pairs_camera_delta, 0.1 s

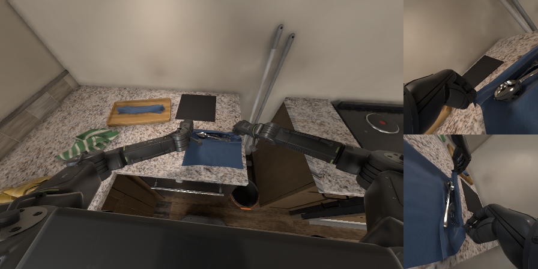R 187 -8 709, -2 30 96, -72 -66 19, 0, tips 14 44 100, 21 48 105, 4 46 104, -11 42 102, -23 44 92. L -58 -24 722, 4 25 97, -10 96 -25, 0, tips 16 -43 100, 18 -51 107, 4 -39 101, -10 -41 102, -23 -42 92. Base. Head 6 54. Camera 1542, 0 -58 -81

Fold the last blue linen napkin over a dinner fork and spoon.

R: position x=-2 y=+14 z=-7 rotation rx=+2.0 ry=+0.7 rz=+2.0 thumb thumb_x=+4 thumb_y=+21 thumb_z=-14 index index_x=-4 index_y=-19 index_z=-9 middle middle_x=+0 middle_y=-8 middle_z=-4 ring ring_x=+0 ring_y=+0 ring_z=+0 little little_x=+0 little_y=+0 little_z=+0 | L: position x=-2 y=+12 z=-6 rotation rx=+1.3 ry=+0.1 rz=-0.2 thumb thumb_x=+2 thumb_y=-22 thumb_z=-15 index index_x=-2 index_y=+25 index_z=-11 middle middle_x=+0 middle_y=+1 middle_z=+0 ring ring_x=+0 ring_y=+0 ring_z=+0 little little_x=+0 little_y=+0 little_z=+0 | base forward=+0 left=+0 turn_left=+0.0
